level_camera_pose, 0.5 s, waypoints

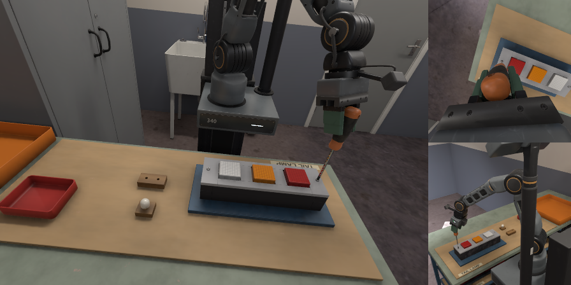R 295 224 403, 16 92 -35, -89 -2 -45, 33. Base. Camera 461, 5 58 81, 100 -8 0
R574556351516592465411498455033 B500500500

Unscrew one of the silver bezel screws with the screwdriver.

R572557349536593490479498402001
